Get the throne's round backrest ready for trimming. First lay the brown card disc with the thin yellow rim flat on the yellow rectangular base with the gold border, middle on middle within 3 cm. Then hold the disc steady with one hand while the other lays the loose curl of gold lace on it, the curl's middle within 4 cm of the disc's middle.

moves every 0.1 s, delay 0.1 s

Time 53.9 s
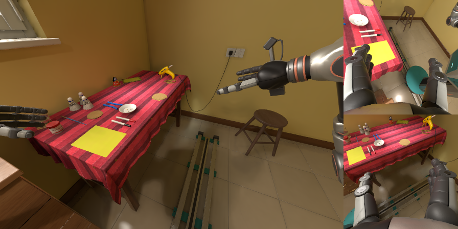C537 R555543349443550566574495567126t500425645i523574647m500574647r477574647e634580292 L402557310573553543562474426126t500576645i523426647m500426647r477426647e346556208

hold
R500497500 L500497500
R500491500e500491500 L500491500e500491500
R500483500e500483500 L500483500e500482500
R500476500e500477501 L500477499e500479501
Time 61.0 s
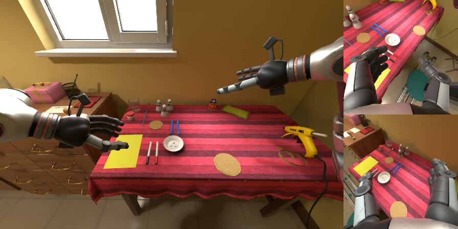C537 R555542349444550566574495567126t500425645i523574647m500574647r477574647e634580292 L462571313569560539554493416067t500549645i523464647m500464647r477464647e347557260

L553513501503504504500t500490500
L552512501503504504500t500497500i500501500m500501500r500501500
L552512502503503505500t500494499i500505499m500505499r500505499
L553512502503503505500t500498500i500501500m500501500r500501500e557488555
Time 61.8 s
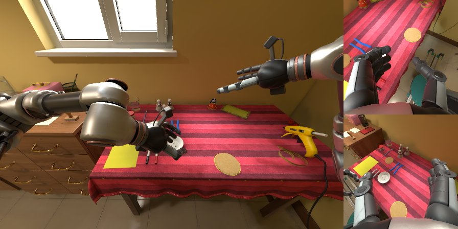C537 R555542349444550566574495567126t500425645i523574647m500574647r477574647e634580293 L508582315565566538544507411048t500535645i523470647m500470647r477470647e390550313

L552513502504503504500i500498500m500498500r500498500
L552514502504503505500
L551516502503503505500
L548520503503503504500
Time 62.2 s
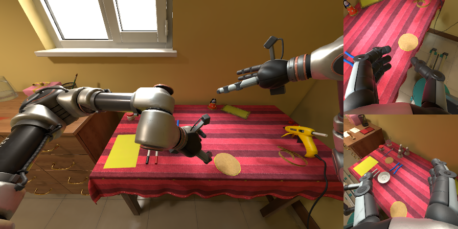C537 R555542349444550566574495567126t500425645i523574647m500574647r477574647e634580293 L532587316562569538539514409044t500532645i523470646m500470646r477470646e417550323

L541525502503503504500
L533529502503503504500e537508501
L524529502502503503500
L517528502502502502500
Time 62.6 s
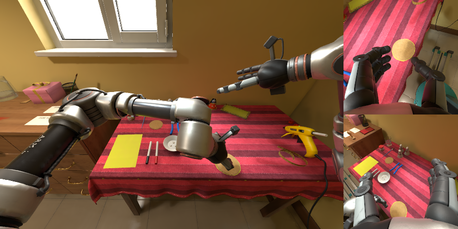C537 R555542349443550566574495567126t500425645i523574647m500574647r477574647e634580293 L550597317559571538534520408046t500533645i523470646m500470646r477470646e438552325

L511524502502501502500
L508519501501501502500
L504511500
hold
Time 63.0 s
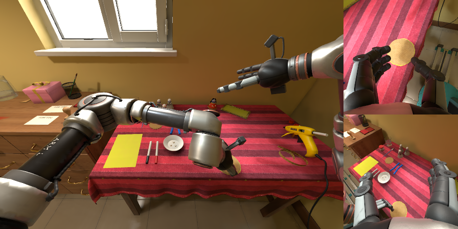C537 R555541349443550566574495567126t500425645i523574647m500574647r477574647e634579293 L556608317558572538531524408046t500533645i523470646m500470646r477470646e445557325

hold
hold
L508503505
L517506511
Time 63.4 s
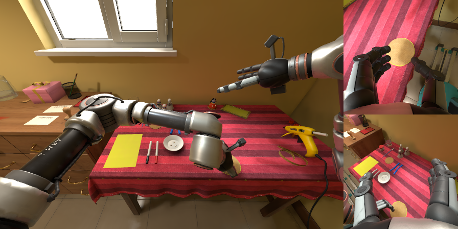C537 R555541349443550566574495567126t500425645i523574647m500574647r477574647e634579293 L556608317558572538530524408046t500533645i523470646m500470646r477470646e445557325

L526509517
L531511520
L535512522501501499500
L536512523
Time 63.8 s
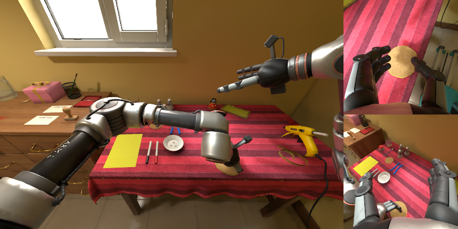C537 R555541349443550566574495567126t500425645i523574647m500574647r477574647e634579293 L567612324558573537530523408046t500533645i523470646m500470646r477470646e453560324

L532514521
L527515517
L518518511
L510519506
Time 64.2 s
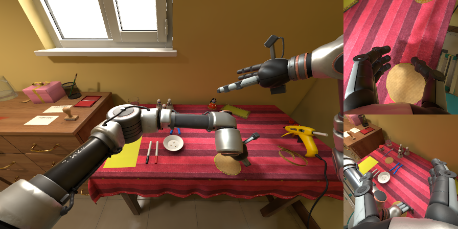C537 R555541349444550566574495567126t500425645i523574647m500574647r477574647e634579293 L580617332558572537530524407046t500533645i523470646m500470646r477470646e465565320

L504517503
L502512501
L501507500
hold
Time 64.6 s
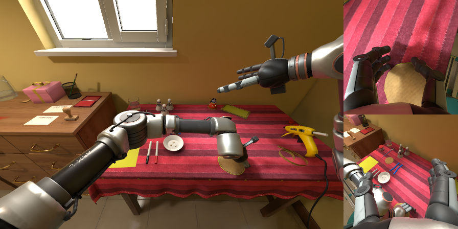C537 R555541349443550566574495567126t500425645i523574647m500574647r477574647e634579293 L584625335559572537530524408046t500533645i523470646m500470646r477470646e468570319

Lt500501500
hold
L500501501
L500495501t500502500
L500487501t500502501
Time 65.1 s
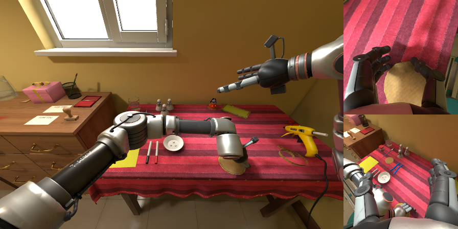C537 R555541349443550566574495567126t500425645i523574647m500574647r477574647e634579293 L584625335559572537530524408045t500532645i523470646m500470646r477470646e468570319

L502481499
L504479498t500500501
L506482497t500499500
L507487497
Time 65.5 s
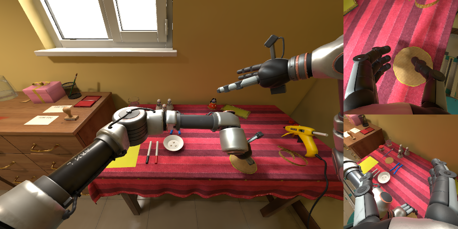C537 R555541349443550566574495567126t500425645i523574647m500574647r477574647e634579293 L585617334559572538530524408046t500533645i523470646m500470646r477470646e468566319

L505492498
hold
hold
hold
L508502501
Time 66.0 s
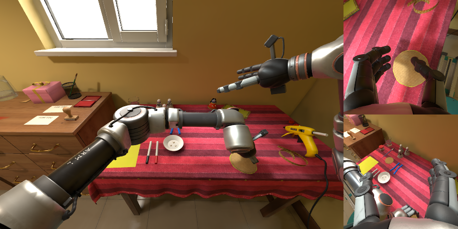C537 R555541349443550566574495567126t500425645i523574647m500574647r477574647e634579293 L587614334559572538530524408045t500533645i523470646m500470646r477470646e470564319

L516504502
L523505503
L527506503e524509487
L520505502e517526488
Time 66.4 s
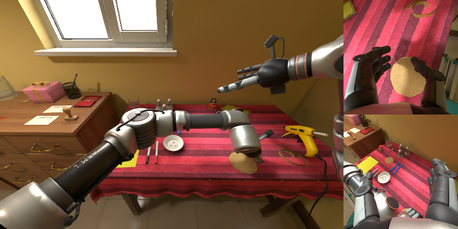C537 R555541349443550566574495567126t500425645i523574647m500574647r477574647e634579293 L595616335559572537530524408045t500533645i523470646m500470646r477470646e476565316

L508503501500499500500e506525493
Le502512497
hold
hold
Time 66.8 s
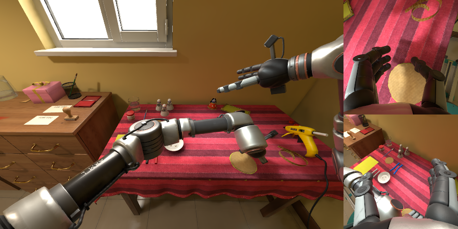C537 R555541349443550566574495567126t500425645i523574647m500574647r477574647e634580293 L598618335558572538530524408045t500532645i523470646m500470646r477470646e481573312

hold
L500500501
L499500501 B500499500
L497500500 B500498500
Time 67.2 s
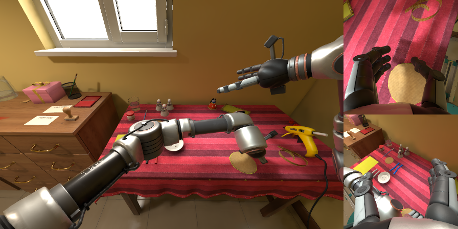C537 R555542349443550566574495567126t500425645i523574647m500574647r477574647e634580293 L598618335558572538530524408045t500532645i523470646m500470646r477470646e481574312

L495500500 B500496500
L494500501 B500494500
L492501501 B500492500
L491501500 B500490500
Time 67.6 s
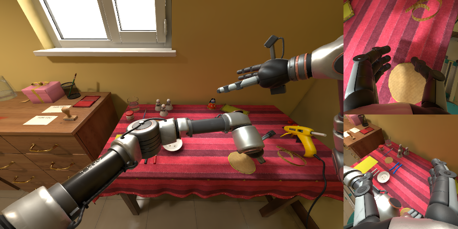C537 R555541349443550566574495567126t500425645i523574647m500574647r477574647e634580293 L596618336558572538530524408045t500532645i523470646m500470646r477470646e479574313

L490500500 B500489500
L488500500 B500488500
L486500500 B500487500
L486500500 B500485500
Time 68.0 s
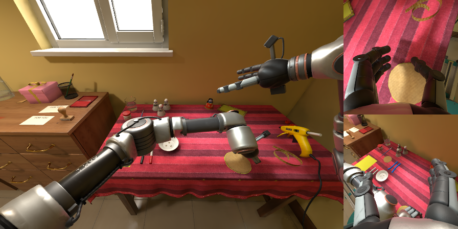C537 R555541349443550566574495567126t500425645i523574647m500574647r477574647e633580293 L591618335558572538530524408045t500532645i523470646m500470646r477470646e474574316

L486501501 B500485500
L485501501 B500485500
L484500500 B500484501
L483500500 B500484501
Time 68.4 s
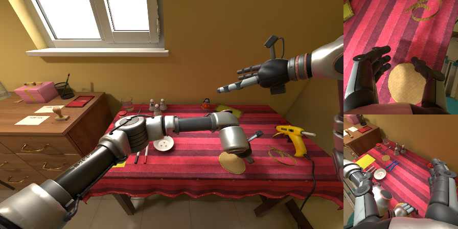C537 R555542349443550566574495567126t500425645i523574647m500574647r477574647e633580293 L584618336558572538531524408045t500532645i523470646m500470646r477470646e467574318

L484500500 B500484500
L485500500 B500484500
L485500501 B500485500
L486500500 B500486500
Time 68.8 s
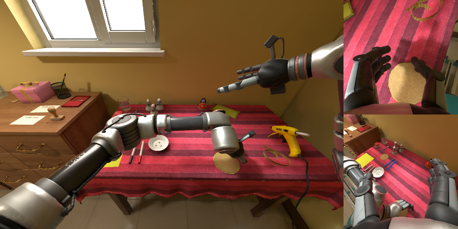C537 R555542349443550566574495567126t500425645i523574647m500574647r477574647e634580293 L578618336558572538530524408045t500532645i523470646m500470646r477470646e461574321

L487500500 B500487500
L488500500 B500487500
L489500501 B500488500
L490500500 B500490500
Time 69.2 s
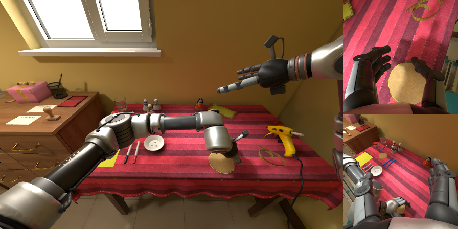C537 R555541349443550566574495567126t500425645i523574647m500574647r477574647e633580293 L571618335558572538530524408045t500532645i523470646m500470646r477470646e454574322

L491500500 B500492500
L493500500 B500494500
L495500501 B500495500
hold
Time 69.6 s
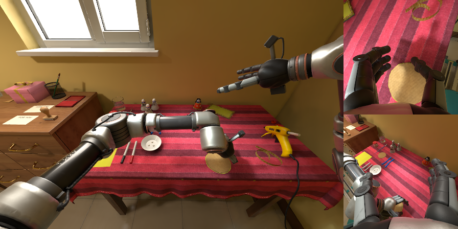C537 R555541349443550566574495567126t500425645i523574647m500574647r477574647e634580293 L568618335558572538530524408045t500532645i523470646m500470646r477470646e451573323

L499500500
hold
hold
hold
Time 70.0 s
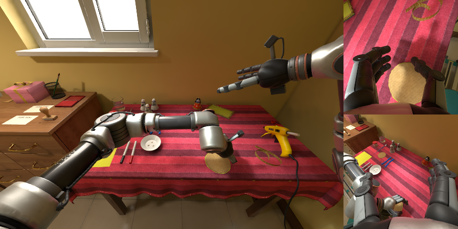C537 R555541349443550566574495567126t500425645i523574647m500574647r477574647e634580293 L567618336558572538530524408045t500532645i523470646m500470646r477470646e451573323

hold
L507504501
L513508502
L512514502
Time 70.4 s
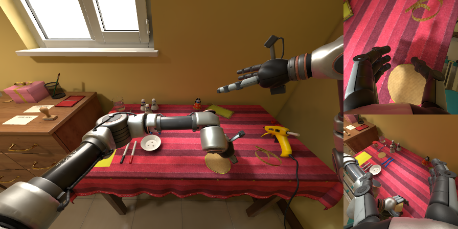C537 R555541349443550566574495567126t500425645i523574647m500574647r477574647e634580293 L569619336558572538530524408045t500532645i523470646m500470646r477470646e452574323

L508518501
L503516501
L501511501
hold
